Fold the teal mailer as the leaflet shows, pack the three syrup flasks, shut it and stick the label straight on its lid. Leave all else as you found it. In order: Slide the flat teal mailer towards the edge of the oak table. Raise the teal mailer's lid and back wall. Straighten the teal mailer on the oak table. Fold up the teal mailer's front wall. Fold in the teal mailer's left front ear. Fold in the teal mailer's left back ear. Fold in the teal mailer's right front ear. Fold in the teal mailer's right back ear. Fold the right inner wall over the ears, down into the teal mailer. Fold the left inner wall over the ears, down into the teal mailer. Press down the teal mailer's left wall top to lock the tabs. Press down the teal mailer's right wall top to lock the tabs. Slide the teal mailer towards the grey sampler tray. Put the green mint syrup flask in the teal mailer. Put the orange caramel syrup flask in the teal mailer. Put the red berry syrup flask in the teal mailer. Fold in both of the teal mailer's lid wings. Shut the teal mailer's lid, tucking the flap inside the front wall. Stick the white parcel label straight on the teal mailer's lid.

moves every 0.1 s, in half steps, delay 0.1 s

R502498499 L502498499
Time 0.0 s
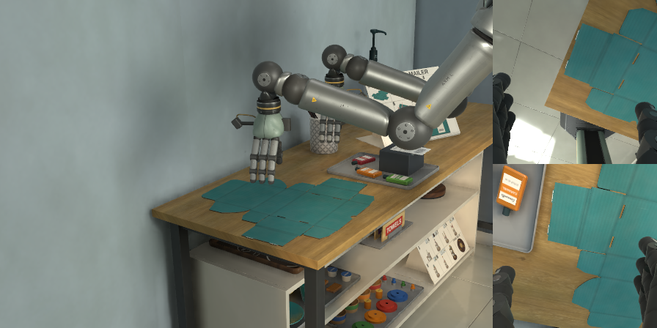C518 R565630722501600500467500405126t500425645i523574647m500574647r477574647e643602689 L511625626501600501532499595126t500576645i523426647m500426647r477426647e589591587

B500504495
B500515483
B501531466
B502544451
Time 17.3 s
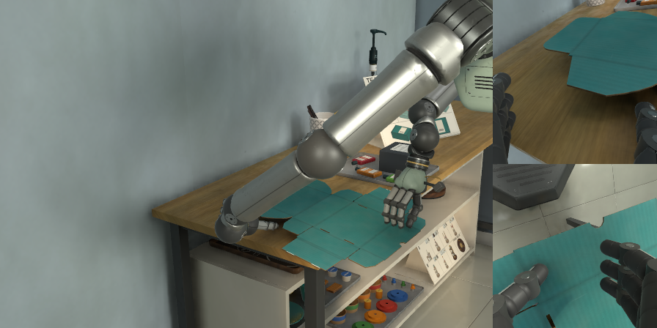C518 R599673638472593476429463440055t500462645i523535647m500535647r477535647e666578710 L495667645517530594593525475126t500576645i523426647m500426647r477426647e534590542

hold
hold
hold
hold
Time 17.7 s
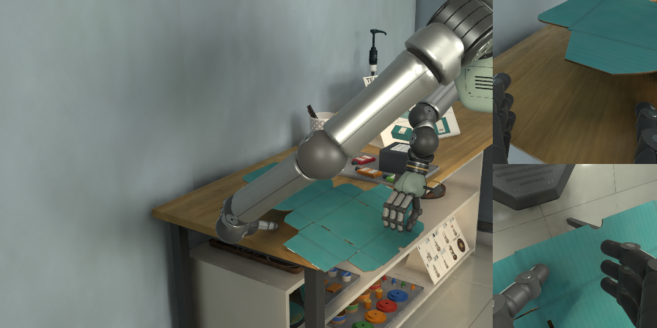C518 R599674639472593476429463440055t500463645i523535647m500535647r477535647e666579710 L495667645517530594593525475126t500576645i523426647m500426647r477426647e534590542

L517500523503504497500
L529502546506508493500
L536500556506510493500
L533500549502508495500
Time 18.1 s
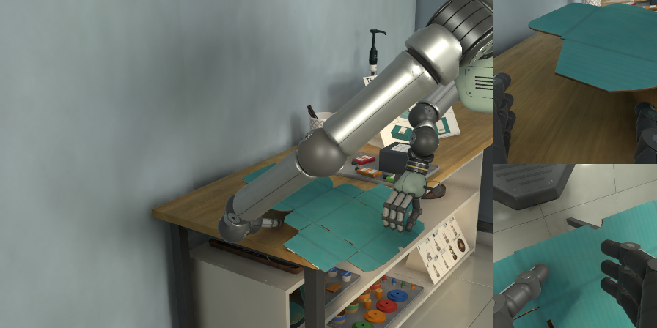C518 R599674639472593476429463440055t500463645i523535647m500535647r477535647e666579710 L500667652523526594593523471126t500576645i523426647m500426647r477426647e535591552

L533500545502506495500
R501496497 L532500538503504497500
R503480497 L520498520
R503462497 L507498506
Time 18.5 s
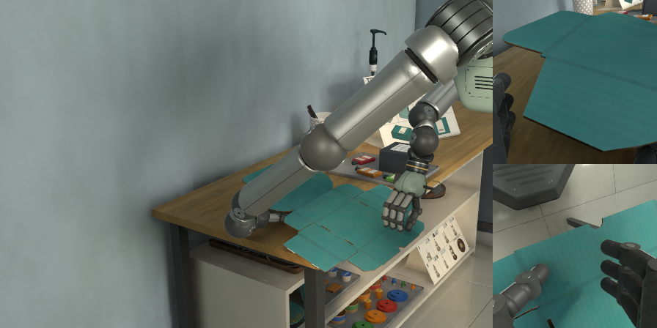C518 R599673638472593476429463440055t500463645i523535647m500535647r477535647e666578710 L506668661526524593593521469126t500576645i523426647m500426647r477426647e538592560

R500442500
R497430503
R498452505e486472513
Re489488505
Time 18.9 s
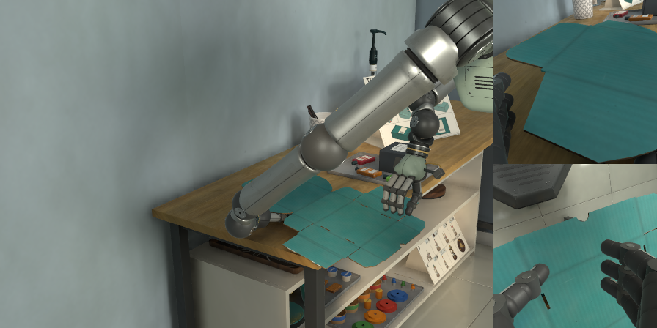C518 R598661639471593476429462440055t500463645i523535647m500535647r477535647e665573713 L506668661526524593593521469126t500576645i523426647m500426647r477426647e538592560

Lt500500499
hold
Lt500500499
hold
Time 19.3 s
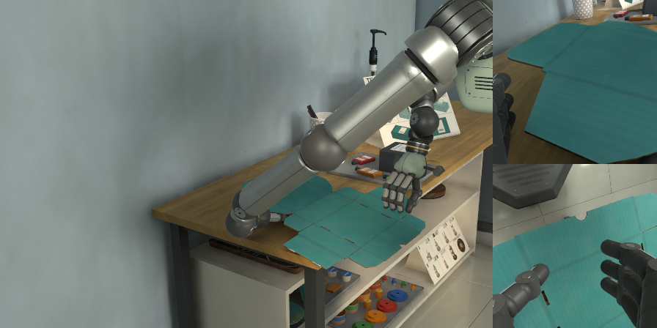C518 R598661639472593476429463440055t500463645i523535647m500535647r477535647e665572713 L506668661526524593593521469126t500575645i523426647m500426647r477426647e537592560

hold
R513498534515464500500t500498500i500501500m500501500r500501500
R524500570530428498500t500495500i500505500m500505500r500505500
R530500587533414496500t500492500i500508500m500508500r500508500
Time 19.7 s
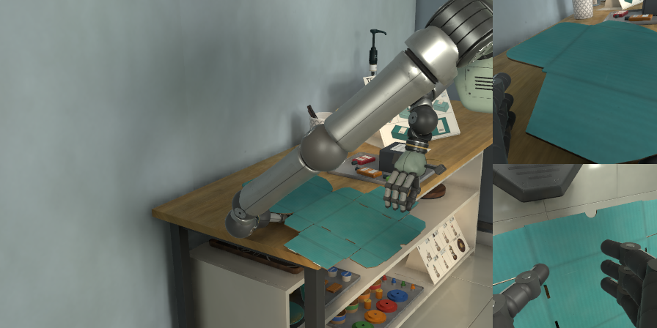C518 R601661647478595479448471420057t500462645i523537647m500536647r477536647e664568715 L506668660526524593593521469126t500575644i523426647m500426647r477426647e538592560

R531500585533414496500t500489500i500511500m500511500r500511500e483452516
R530500583536414497500t500488500i500512500m500512500r500512500e484456514
R530500583536414497500t500487500i500512500m500512500r500512500e489462509 Lt500500501
R531502580533416496500t500487500i500512500m500512500r500512500
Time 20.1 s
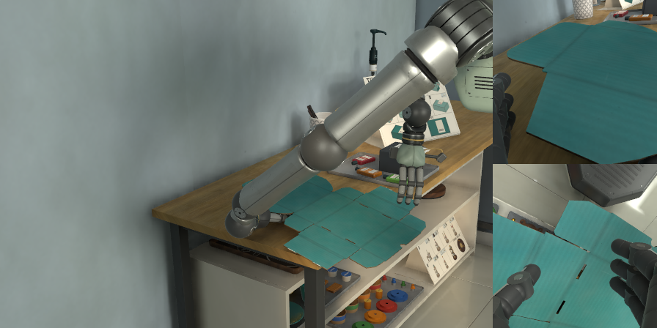C518 R608661666490599495509496401082t500450645i523550647m500550647r477550647e662559718 L506668661526524593593521469126t500576644i523426647m500426647r477426647e538592560

R532504578533420496500t500488500i500510500m500510500r500510500
R526512565530432498500t500492500
R518522547522448499500
R510534528513470501500
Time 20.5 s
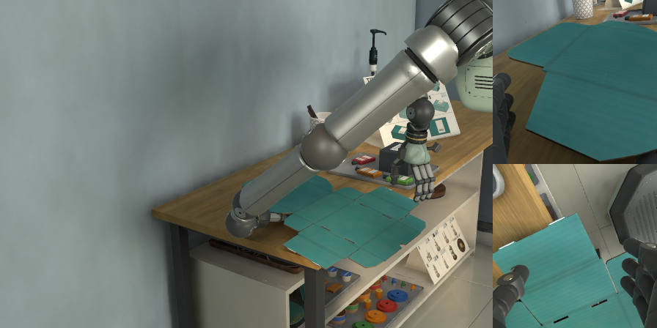C518 R613664680490599511557514419102t500440645i523559647m500559647r477559647e665556719 L506668661526524593593521469126t500576645i523426647m500426647r477426647e538592560

R505542511507488501500t500499500
R498538505
R490524507e485508496
R484512509
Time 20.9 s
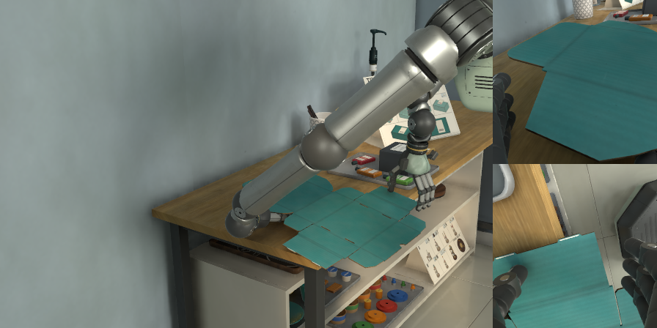C518 R613672683490599513561517423103t500439645i523559647m500559647r477559647e664559718 L506668661526524593593521469126t500576645i523426647m500426647r477426647e538592560

R483506512
R491510509496500495500
R497516503490500491500
R498516501487500490500
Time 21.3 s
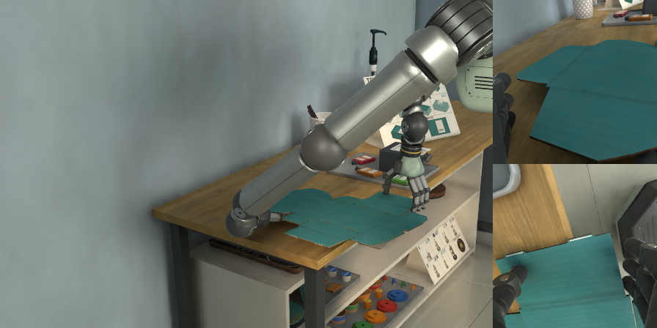C518 R610674685492599510562513422104t500438645i523559647m500559647r477559647e662559718 L506668660526524593593521469126t500576645i523426647m500426647r477426647e538592560

R499522503486500489500t500501500 Lt500500499
R499524503487500490500 L501500502499500498500
Rt500503501
hold
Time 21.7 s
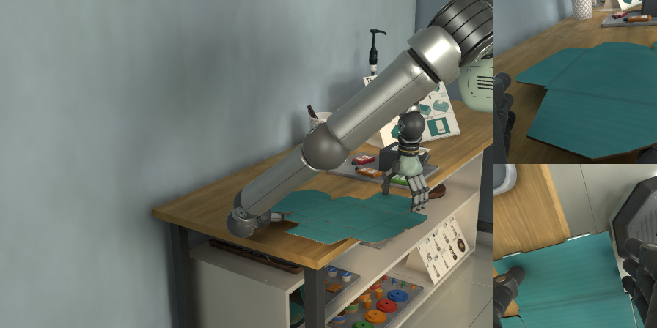C518 R610674685493599508561511421104t500437643i523559647m500559647r477560647e662559718 L506667660526524593593520469126t500575645i523426647m500426647r477426647e538592562

Rt500503502
R503520501t500505502i500499500m500499500r500499500 Lt500501500
R505506498493498494500t500507502i500496500m500496500r500495500 L500498500
R509488496499498498500t500511502i500492500m500492500r500492500
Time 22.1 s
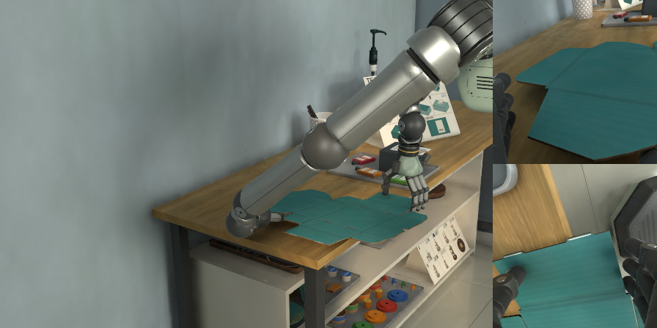C518 R610674685493599509561511421103t500438644i523558647m500558647r477559647e662559718 L506668660526524593593520469126t500576644i523426647m500426647r477426647e538592561

R510462493500498500500t500513501i500490500m500490500r500501500
R505442491501502502500i500489500m500489500
R491444489498520501500t500507500i500489500m500489500
R473458488493540499500t500505500i500489500m500489500e467484499 Lt500499501
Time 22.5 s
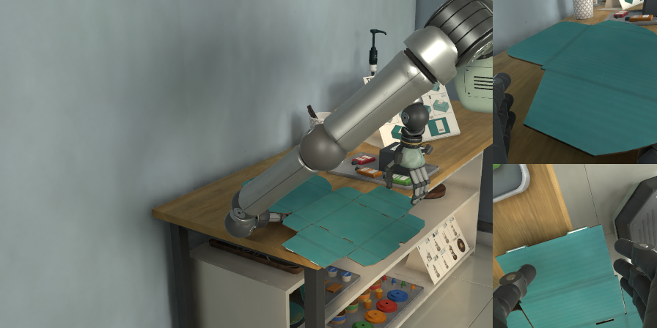C518 R609663683492599510552512416077t500450645i523545647m500545647r477560647e663555719 L506667660526524593593520469126t500576644i523426647m500426647r477426647e537592560

R452474484488562499500t500505500i500490500m500490500e448494492
R436486480486582498500t500506500i500495500m500495500
R431494472484588498500t500507500i500496500m500496500
R429496463487586499500t500507500
